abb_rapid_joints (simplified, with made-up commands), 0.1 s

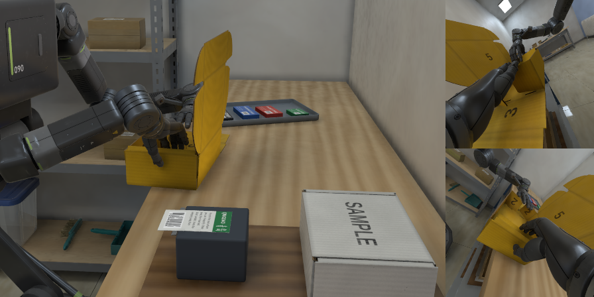R joints 47 35 -41 96 94 -73 -54, 453 -78 885, 4 28 -96, -4 96 28, 47, tips 19 41 122, 21 103 125, 4 102 125, -13 103 121, -28 101 104. L joints 9 30 2 97 102 -78 -67, 407 186 833, 9 -61 -79, -27 74 -61, 28, tips 51 -105 74, 27 -144 97, 4 -153 102, -18 -145 97, -40 -122 85. Torso joints 271. Base. Camera 890 -1153 1302, -25 91 -32, 96 27 1
T_ROB_R: MoveAbsJ [47.3,35.0,-41.0,95.9,94.4,-73.3,-53.9], v10, fine, tool0;
T_ROB_R: g_MoveTo 46.6;
T_ROB_R: Set_thumb [18.6,41.0,121.7];
T_ROB_R: Set_index [21.4,102.7,125.2];
T_ROB_R: Set_middle [4.2,102.5,125.4];
T_ROB_R: Set_ring [-12.7,103.0,121.3];
T_ROB_R: Set_little [-27.7,100.7,104.3];
T_ROB_L: MoveAbsJ [9.5,29.8,1.9,97.0,101.5,-78.4,-66.8], v10, fine, tool0;
T_ROB_L: g_MoveTo 28.2;
T_ROB_L: Set_thumb [50.8,-105.4,73.6];
T_ROB_L: Set_index [27.2,-143.7,96.6];
T_ROB_L: Set_middle [4.3,-153.5,102.0];
T_ROB_L: Set_ring [-17.7,-145.1,97.1];
T_ROB_L: Set_little [-40.2,-122.3,85.3];
Set_torso [270.6];
Set_base [0.0,0.0,0.0];

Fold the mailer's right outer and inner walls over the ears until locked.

T_ROB_R: MoveAbsJ [52.6,34.4,-48.7,102.6,78.5,-74.7,-46.0], v400, fine, tool0;
T_ROB_R: g_MoveTo 45.0;
T_ROB_R: Set_thumb [18.7,42.3,121.4];
T_ROB_R: Set_index [20.4,101.8,125.2];
T_ROB_R: Set_middle [3.2,102.5,124.4];
T_ROB_R: Set_ring [-12.9,102.4,121.1];
T_ROB_R: Set_little [-28.1,102.0,103.5];
T_ROB_L: MoveAbsJ [9.8,29.8,1.3,96.1,101.1,-78.6,-66.3], v40, fine, tool0;
T_ROB_L: g_MoveTo 29.4;
T_ROB_L: Set_thumb [50.9,-104.2,75.6];
T_ROB_L: Set_index [27.3,-143.3,97.1];
T_ROB_L: Set_middle [4.7,-153.5,101.8];
T_ROB_L: Set_ring [-17.8,-145.1,97.1];
T_ROB_L: Set_little [-40.2,-120.3,87.3];
